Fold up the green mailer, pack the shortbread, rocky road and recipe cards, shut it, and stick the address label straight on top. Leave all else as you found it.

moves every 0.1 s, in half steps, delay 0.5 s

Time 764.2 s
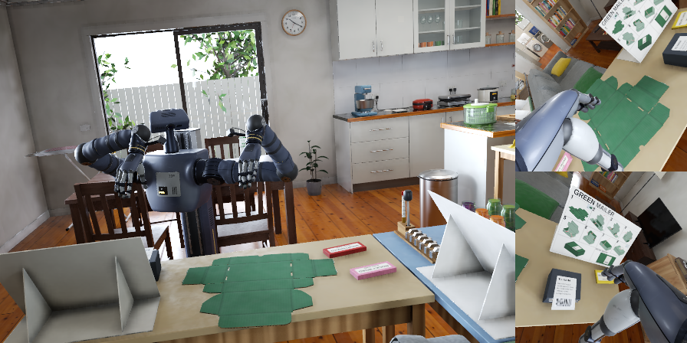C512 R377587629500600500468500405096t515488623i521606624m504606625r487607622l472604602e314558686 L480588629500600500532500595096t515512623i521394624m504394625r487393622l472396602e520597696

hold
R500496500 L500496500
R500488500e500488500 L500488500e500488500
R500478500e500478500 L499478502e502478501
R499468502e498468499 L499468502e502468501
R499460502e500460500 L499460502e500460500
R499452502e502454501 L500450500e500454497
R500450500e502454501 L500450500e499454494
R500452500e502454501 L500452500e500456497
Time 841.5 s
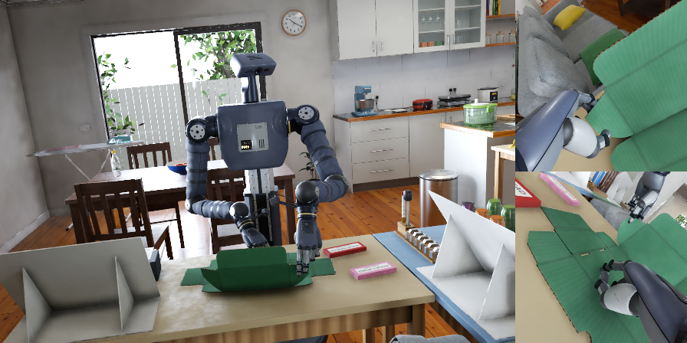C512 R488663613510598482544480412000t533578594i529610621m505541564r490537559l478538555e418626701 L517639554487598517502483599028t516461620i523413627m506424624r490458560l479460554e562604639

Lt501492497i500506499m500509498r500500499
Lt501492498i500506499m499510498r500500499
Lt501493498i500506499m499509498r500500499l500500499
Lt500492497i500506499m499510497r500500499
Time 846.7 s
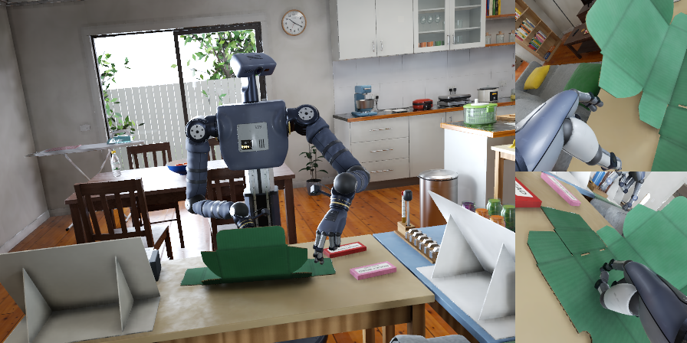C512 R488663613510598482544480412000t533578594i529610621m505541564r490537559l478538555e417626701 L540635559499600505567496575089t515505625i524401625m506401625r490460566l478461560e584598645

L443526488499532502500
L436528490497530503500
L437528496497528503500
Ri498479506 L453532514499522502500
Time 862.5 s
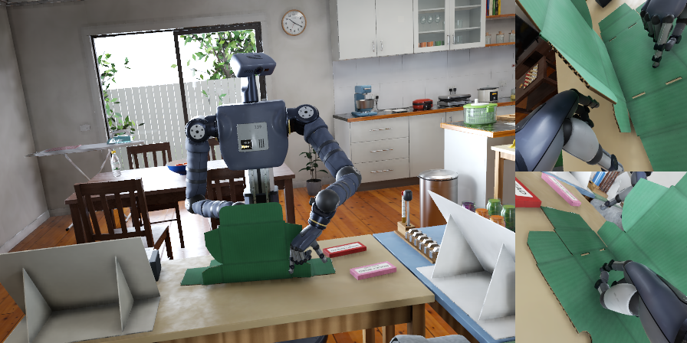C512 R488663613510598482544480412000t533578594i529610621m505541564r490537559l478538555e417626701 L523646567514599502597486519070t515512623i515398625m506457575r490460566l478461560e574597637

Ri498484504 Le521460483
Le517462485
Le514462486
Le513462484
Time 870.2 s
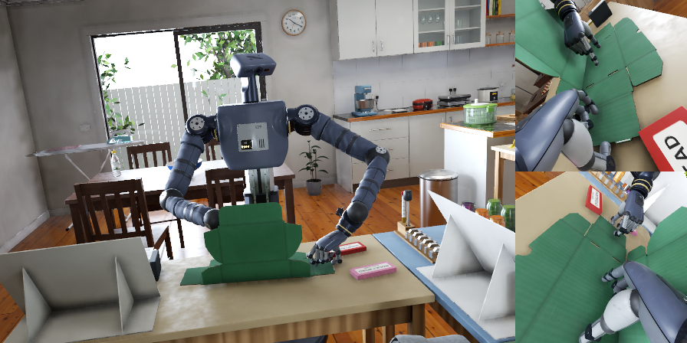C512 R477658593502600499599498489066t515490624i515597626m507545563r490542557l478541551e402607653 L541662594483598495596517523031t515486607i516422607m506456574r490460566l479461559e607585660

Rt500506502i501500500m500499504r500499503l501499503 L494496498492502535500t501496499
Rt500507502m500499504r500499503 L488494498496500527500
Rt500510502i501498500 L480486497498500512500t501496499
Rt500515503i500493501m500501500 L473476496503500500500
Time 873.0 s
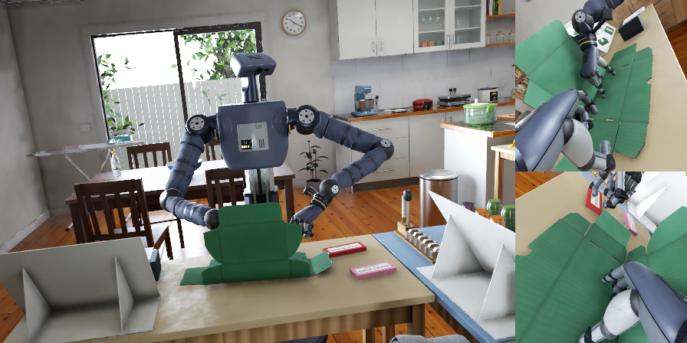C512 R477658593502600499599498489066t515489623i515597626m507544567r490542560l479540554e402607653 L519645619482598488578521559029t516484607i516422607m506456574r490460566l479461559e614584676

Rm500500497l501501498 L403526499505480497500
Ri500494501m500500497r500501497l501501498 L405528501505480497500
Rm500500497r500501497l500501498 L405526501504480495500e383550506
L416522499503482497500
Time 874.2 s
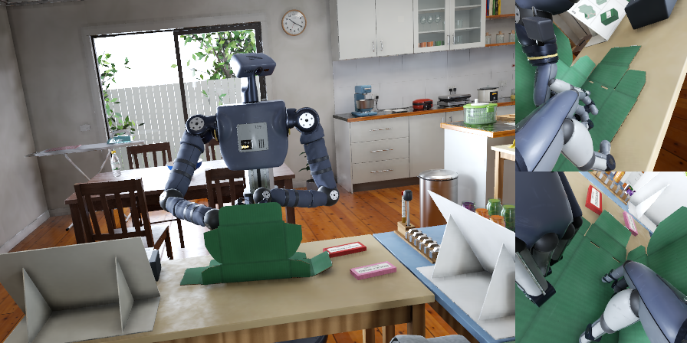C512 R478659593502600499599498489065t515490624i514596626m507545563r490543557l478542552e402607653 L474656626495599490549511587029t516484607i516422607m506456574r490460566l479461559e561625684

hold
hold
hold
L498518496
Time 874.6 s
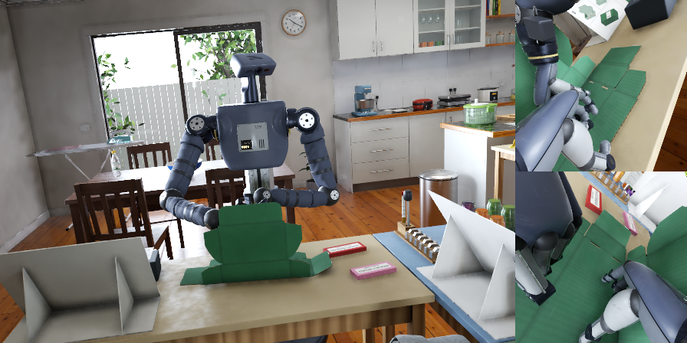C512 R478659593502600499599498489065t515490624i515596626m507545563r490543556l478542551e402607653 L474656626495599490549511587029t516484607i516422607m506456574r490460566l479461559e561625684

L497534497
L498532499
L500524497
L500514490
L501508483
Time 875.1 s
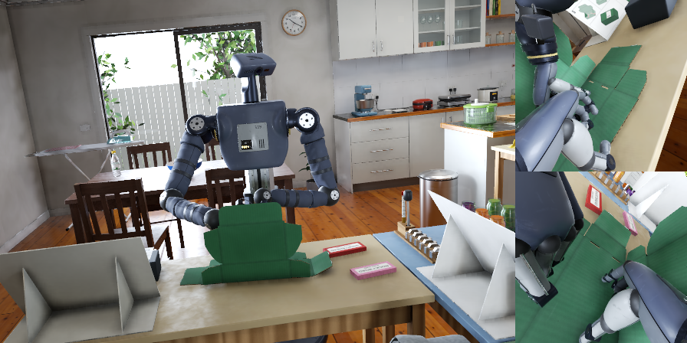C512 R478659593502600499599498489065t515490624i515596626m507545563r490543556l478542551e402607653 L474657626495599490549511587029t516484607i516422607m506456574r490460566l479461559e561625684

L500508477
L500506477499500502500
L503502484488500506500
L503500487474498513500
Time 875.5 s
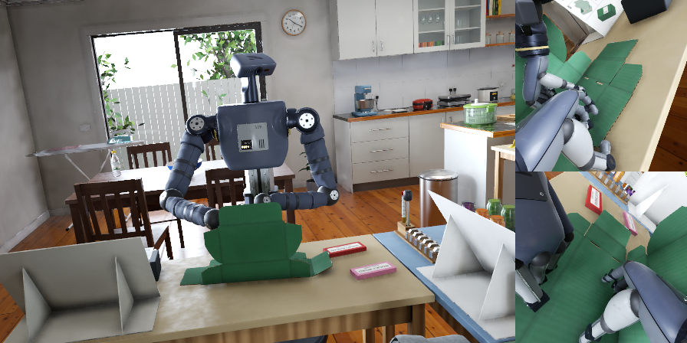C512 R478659593502600499599498489065t515490624i515596626m507545563r490543556l478542551e402607653 L473662626495599490549511587029t516483607i516422607m506456574r490460566l479461559e561625685

L503498490471498517500
L503498490471500517500
L503496490468500518500e519496543
L504496488468500518500t498498499e511496550
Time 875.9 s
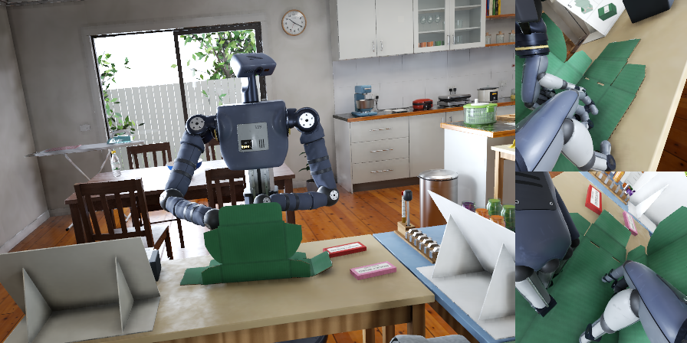C512 R477659593502600499599498489065t515490624i515596626m507545563r490543556l478542551e402607653 L473662624494599490549511586030t516485607i516422607m506456574r490460566l479461559e561625683

L504496488468500518500t497497499e499496558
L503498490470500515500t497496499
L501494483
L502486476497500500500t497496498
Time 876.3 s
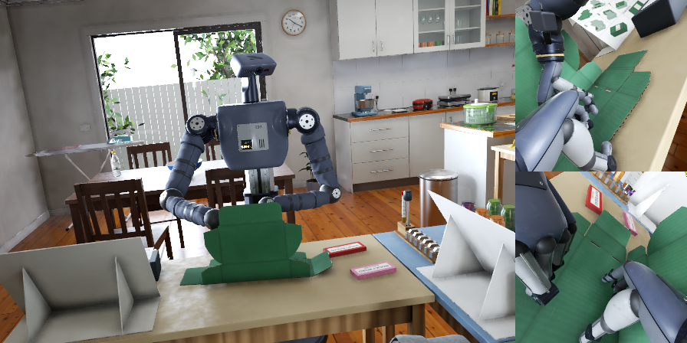C512 R478659593502600498599498489065t514490624i514596626m507545563r490543556l478542551e402607653 L473660623482593469545536582031t517486607i516422607m506456574r490460566l479461559e566624694

L501476470501500498500t497496498
L498470468504500498500
L499470466504500498500t496495498
L500472464503500497500t495495498
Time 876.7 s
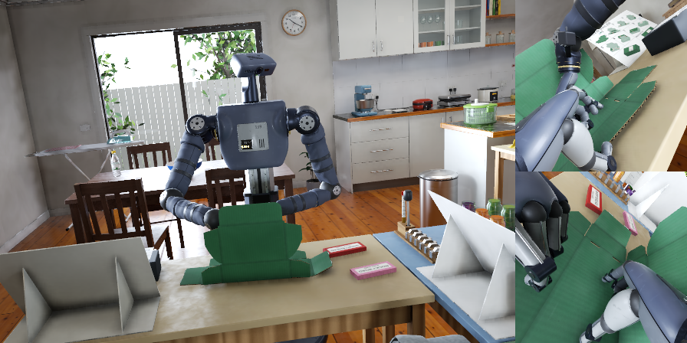C512 R477659593501600498599498489065t514491624i514597626m507545563r490543556l478542551e402607653 L473657624473583451540556572031t517485608i516422607m506456574r490460566l479461559e566623704

L500478462504500495500t495495498
L500482464507500495500
L501488496509500495500
L505494535511500493500
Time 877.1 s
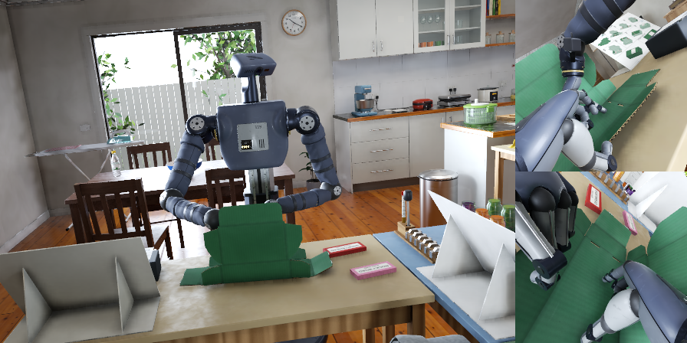C512 R477659593501600498599498489065t512491624i513597626m507545563r490543556l478542551e402607653 L473652621474585454541553574031t517485607i516422607m506456574r490460566l479461559e567624698

L521500560513502493500t498499499e526492526
L536508567515504491500t501502501e542486528
L543514565515504491500t503503501e546482532
L543514565516502493500t503503501e545480533
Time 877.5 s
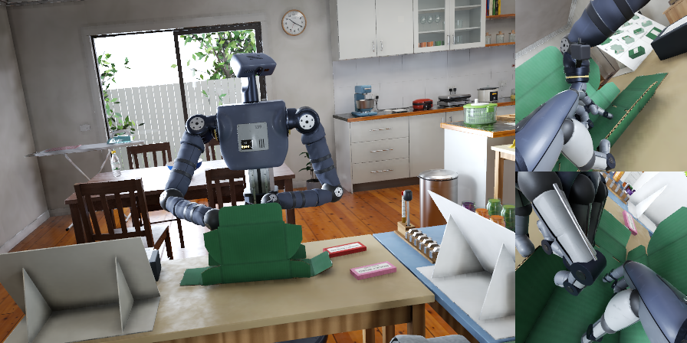C512 R477659593501600498599498489065t512491624i513597626m507545563r490543556l478542551e402607653 L473647617476587457542549576028t516482606i516422607m506456574r490460566l479461559e567624692

L541512564516502493500
L538512558515504491500
L524508534
hold
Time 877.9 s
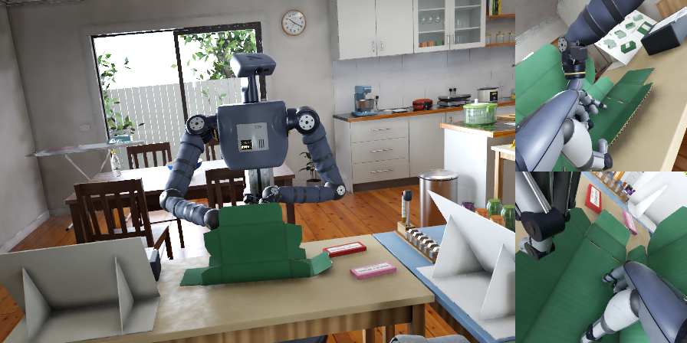C512 R477659593501600498599498489065t513491624i514597626m507545563r490543556l478542551e402607653 L479647631481592467546538580027t513482606i516422607m506456574r490460566l479461559e574621699

L501504496
hold
Li500500501
Lt514493504i500493504m500500505r500500501
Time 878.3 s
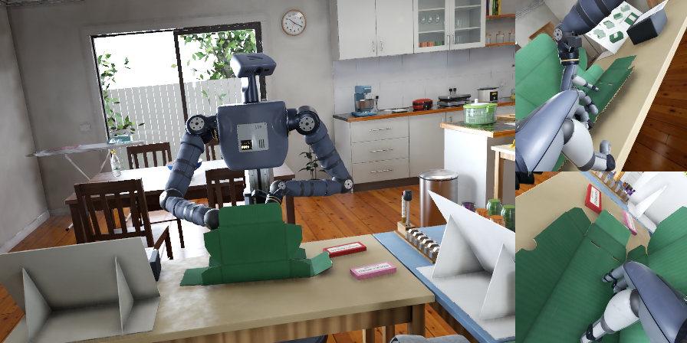C512 R477659593501600498599498489065t513491624i514597626m507545563r490543556l478542551e402607653 L488650646486596477550527582029t516484607i516422607m506456574r490460566l479461559e583617705

Lt538475502i501472508m498489531r499500517l500501506
Lt550455491i503448498m497446551r496473548l496492530
Lt539440475i509448487m498403529r493421546l487458544
Lt509438466i509466484m500404494r493402515l480423522
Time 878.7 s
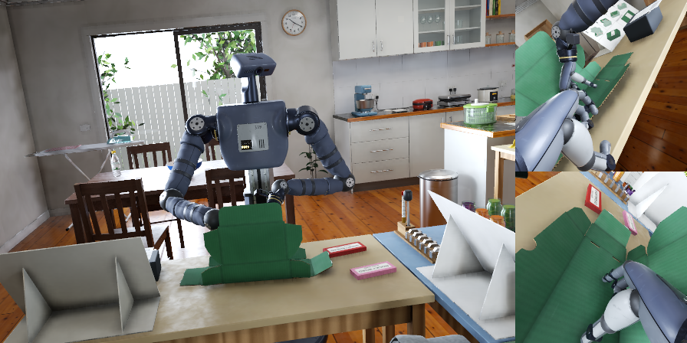C512 R477659593501600498599498489065t513491624i514597626m507545563r490543556l478542551e402607653 L488650646486596477550527582029t516484607i516422607m506456574r490460566l479461559e583617705

Lt487454473i507486489r496424483l482430498
Lt485476485i503497497m501489492r500477488l495463486
Lt491495499i502504504m500508506r501497497l500488490
Lt495507510i503510509m500552521r501524513l502503502
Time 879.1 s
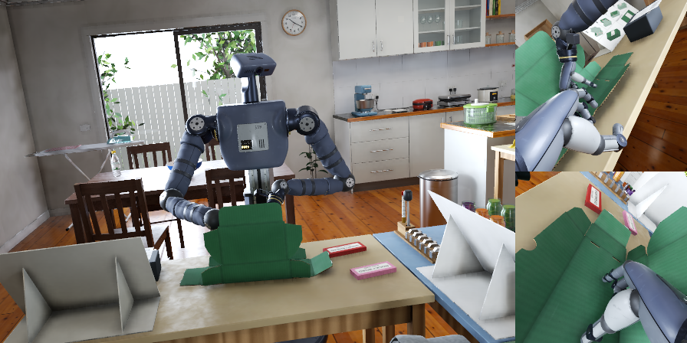C512 R477659593501600498599498489065t513491624i514597626m507545563r490543556l478542551e402607653 L488650646486596477550527582034t562452606i517380613m503427622r488450603l480458580e583617705

Lt490515517i503519514m501595496r504575508l507541514
Lt481520516i502520513m501592455r507596470l516576494
Lt478516510i501516508m501554442r506570445l516570462
Lt484510505i500507503r503524448l517534454
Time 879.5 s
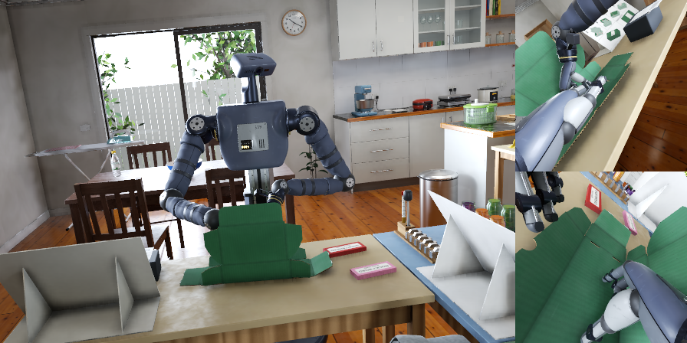C512 R477659593501600498599498489065t513491624i514597626m507545563r490543556l478542551e402607653 L488650646486596477550527582028t561398574i526359601m504351606r483361603l458385592e583617705

Lt494502499i500505501m500501489l505505471
Lt499502500i500503500m500500494l500500492
L499504494i501497498m500499495r500500497l500499496
L499522492t500501500i501495497
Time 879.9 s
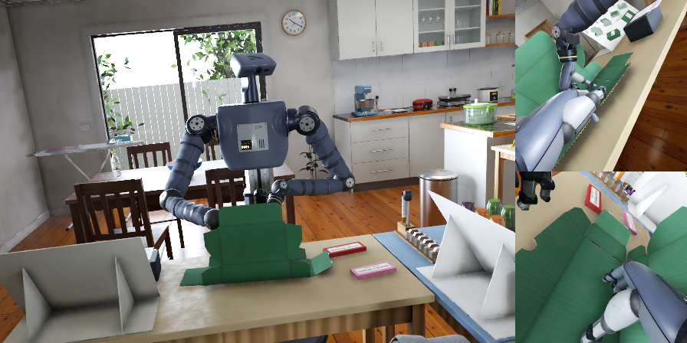C512 R477659593501600498599498489065t513491624i514597626m507545563r490543556l478542551e402607653 L488650646486596477550527582000t548411591i528382618m505448606r487438612l461429604e583617705

L499542489501498498500t500501500i501494497
L497550488t499500500i500495497
L497546488
L500538487
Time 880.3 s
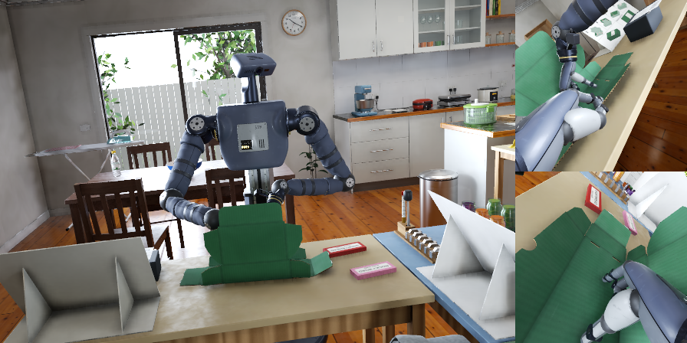C512 R477659593501600498599498489065t513491624i514597626m507545563r490543556l478542551e402607653 L488650646486596477550527582000t533420594i528395625m505461568r490462560l478463557e583617705

L500528487i501496497
L499514482i501496497
L500504477i501496497
L500502474502500501500i501496497
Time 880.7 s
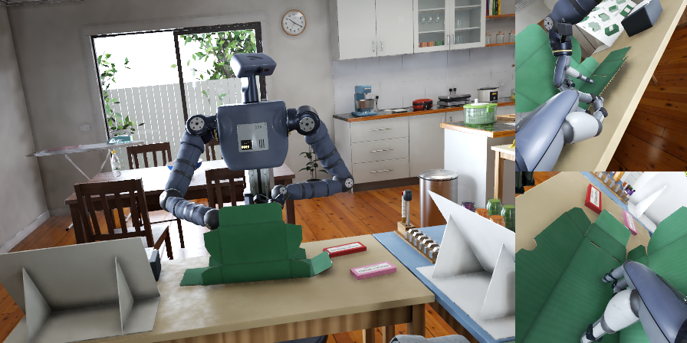C512 R477659593501600498599498489065t513491624i514597626m507545563r490543556l478542551e402607653 L488659645487597477550526583000t533422595i528394624m506460564r490463559l478462555e581617706

L500498474i501496497e502502476
L500488474i500495496
L500476477i500496497
L500464472
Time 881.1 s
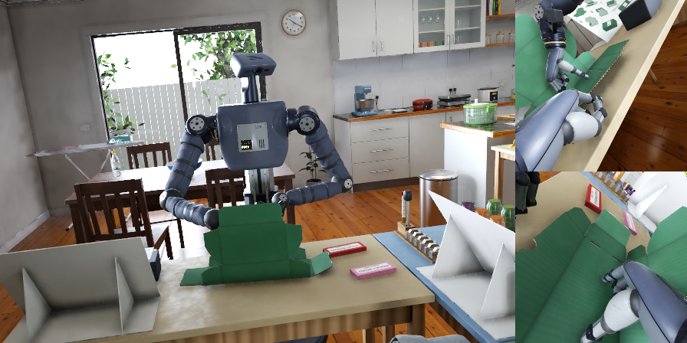C512 R477659593501600498599498489065t513491624i514597626m507545563r490543556l478542551e402607653 L488663642487596477550526583000t532422595i528394624m506460564r490463559l478462555e580618704

L498458460i500497498
L497462449i500496498
L499468440
L498482435
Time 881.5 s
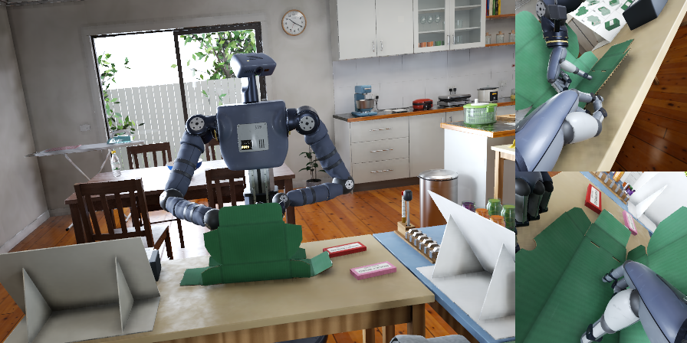C512 R477659593501600498599498489065t513491624i514597626m507545563r490543556l478542551e402607653 L488662638487596477550526583000t532422595i529393624m506460564r490463559l478462555e581618700

L498496432
L500512436e493498458
L501524444500498500500i499492497e493498467
L500530459i499491497
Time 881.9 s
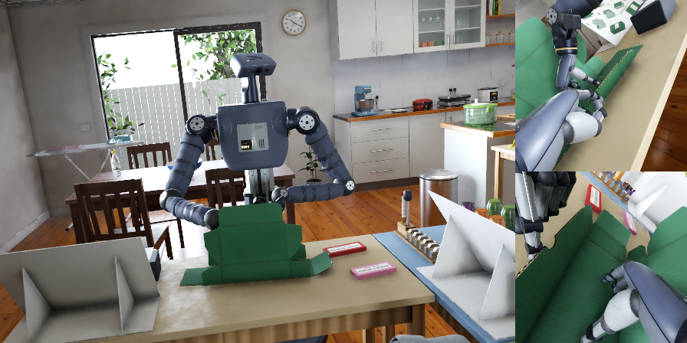C512 R477659593501600498599498489065t513491624i514597626m507545563r490543556l478542551e402607653 L488654631487597478550526583000t532422595i529395623m506460564r490463559l478462555e580619694

L500530472i498491497
L501530483i498492498
L503534487
L501532486
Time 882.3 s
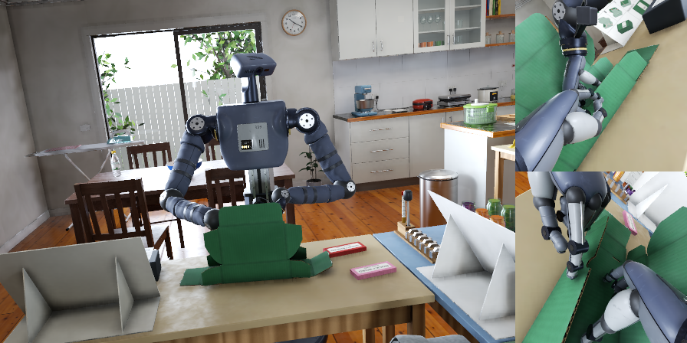C512 R477659593501600498599498489065t512491624i514597626m507545563r490543556l478542551e402607653 L487653618487596477550526582000t532422595i529396622m506460564r490463559l478462555e579619683

Li499492497
Li500491497
L501526483
Li500491497
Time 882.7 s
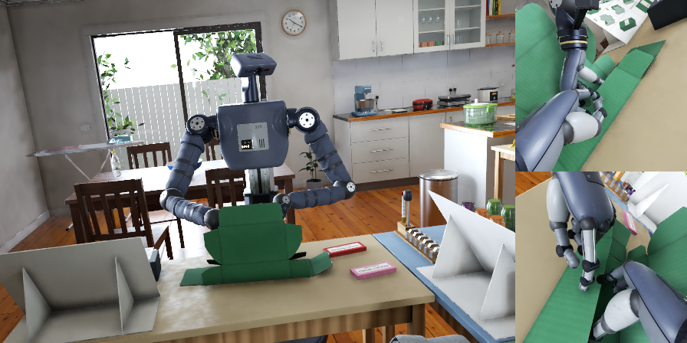C512 R477659593501600498599499489065t511491624i513597626m507545563r490543556l478542551e402607653 L487656615484596475550529582000t532422595i528392622m506460564r490463559l478462555e578619683

hold
Li500491496
Li499491495
hold
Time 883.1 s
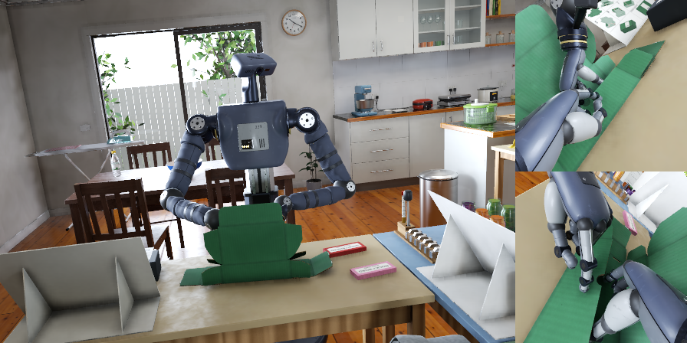C512 R477659593501600498599498489065t511491624i513597626m507545563r490543556l478542551e402607653 L487657615483595474550531581000t532422595i528391622m506460564r490463559l478462555e579619684

hold
Li497496498
Li497496498
Li497498500
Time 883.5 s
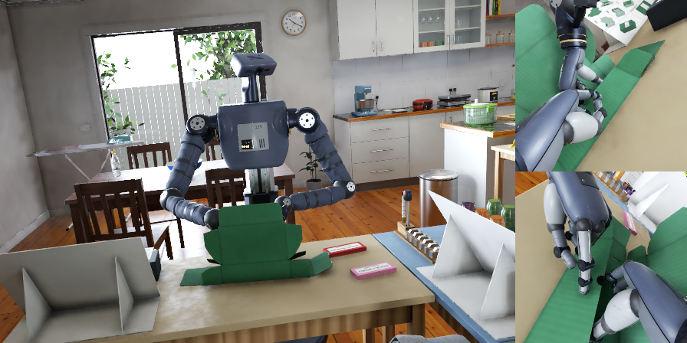C512 R477659593501600498599499489065t511491624i513597626m507545563r490543556l478542551e402607653 L487658615483595474550531581000t532422595i530388621m506460564r490463559l478462555e579619684

Li496499500
Li496499500
Li496499500
hold
Li496500500
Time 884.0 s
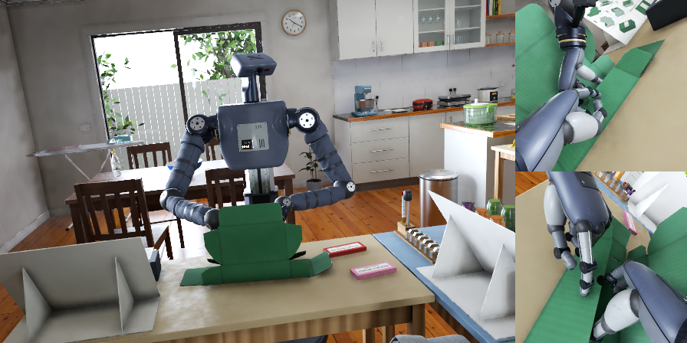C512 R477659593501600498599499489065t511491624i513597626m507545563r490543556l478542551e402607653 L487658615483595474550531581000t532422595i530386619m506460564r490463559l478462555e578619684

Li496500500
Li495501501
Li495501501
Li495502501
Li495501501
Li495502501
hold
Li495500500
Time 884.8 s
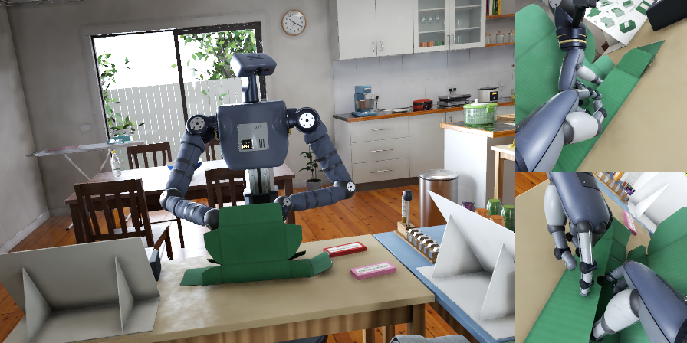C512 R477659593501600498599499489065t511491624i513597626m507545563r490543556l478542551e402607653 L487658615483595474550531581000t532422595i530387621m506460564r490463559l478462555e578619684

Li495502501
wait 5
Li495503501
hold
hold
Li495505501
hold
Li495506501
hold
Li495504502
Li495503502
Li495504502
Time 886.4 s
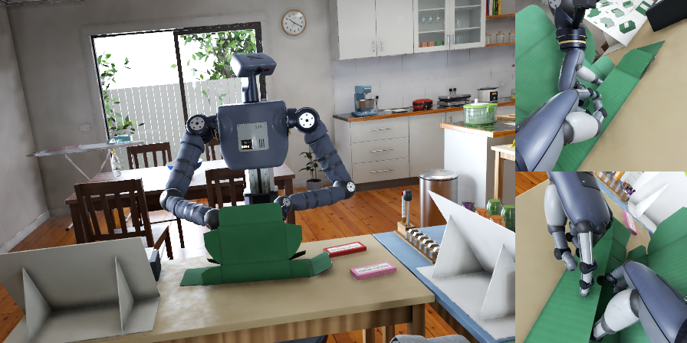C512 R477659593501600498599499489065t511491624i513597626m507545563r490543556l478542551e402607653 L486657614483595474550531581000t532422595i529389620m506460564r490463559l478462555e578619684

Li495507502
Li495507503
hold
Li495506503
Li495507503
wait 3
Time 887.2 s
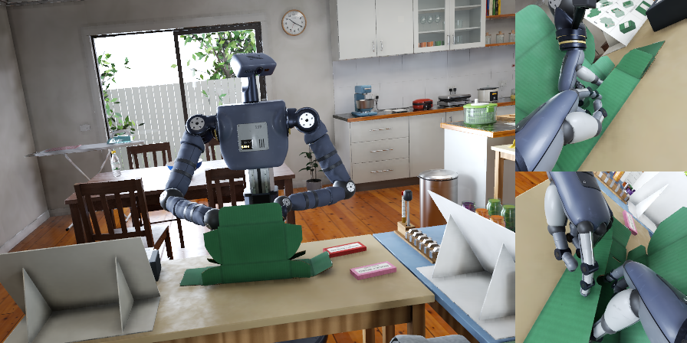C512 R477659593501600498599499489065t511491624i513597626m507545563r490543556l478542551e402607653 L486657614483595474550531581000t532422595i529389620m506460564r490463559l478462555e578619683

Li495507502
Li495508502
hold
hold
Li495508503
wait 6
Li494509503
hold
hold
hold
Le476512517
Le458522543
Li495509503e447524553
Le442522553
Le436518554
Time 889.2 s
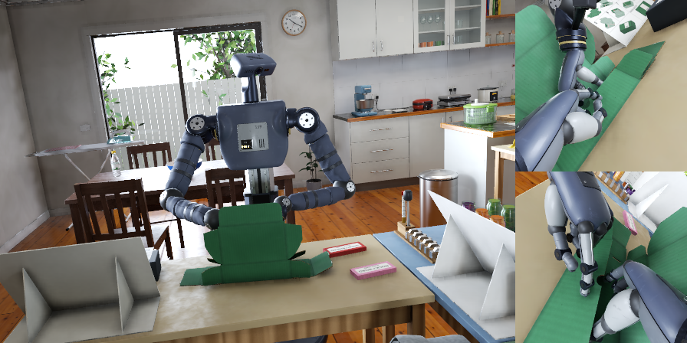C512 R477659593501600498599499489065t511491624i513597626m507545563r490543556l478542551e402607653 L486657614483595474550531581000t532422595i529390621m506460564r490463559l478462555e578619683

Le433514551
Le448510533
hold
hold
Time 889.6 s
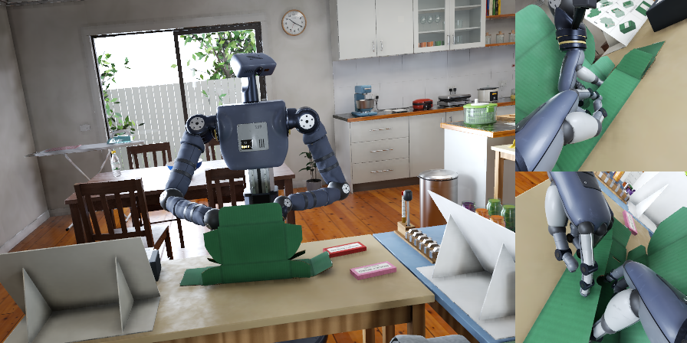C512 R477659593501600498599499489065t512491624i513597626m507545563r490543556l478542551e402607653 L486657614483595474550531581000t532422595i529390621m506460564r490463559l478462555e570623695

L507504495
L506484502
L503476515i495507503
L500476528i497504502
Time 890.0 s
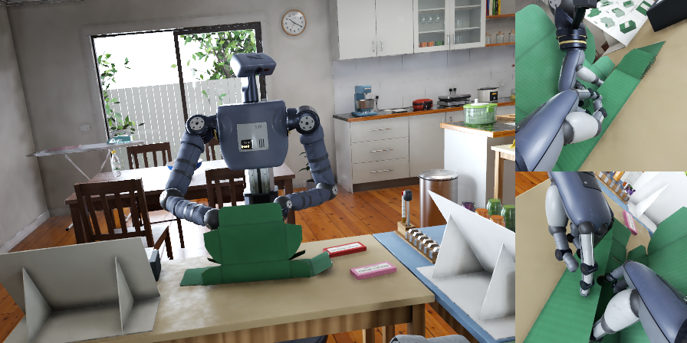C512 R477659593501600498599499489065t512491624i513597626m507545563r490543556l478542551e403607653 L486657614483595474550531581000t532422595i529390621m506460564r490463559l478462555e562624703

L499486540i498499500
L501496544i499497499
L501504544i500495498
L506508543i505496498
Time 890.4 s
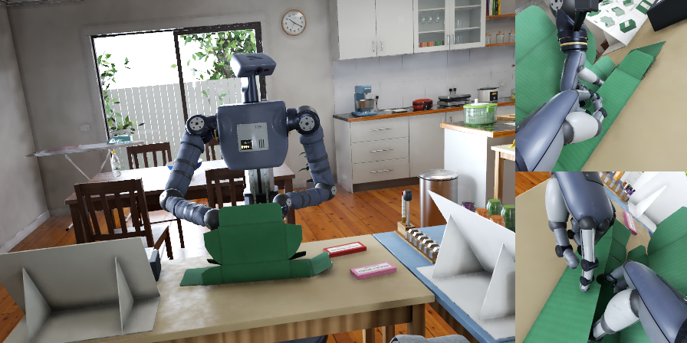C512 R477659593501600498599499489065t513491624i514597626m507545563r490543556l478542551e402607653 L487654615485596476550528582000t532422595i525397624m506460564r490463559l478462555e561625704

L539494534500502500500i505495498
L575476522500504500500i504496498
L595472499503510500500
L599474479503518500500
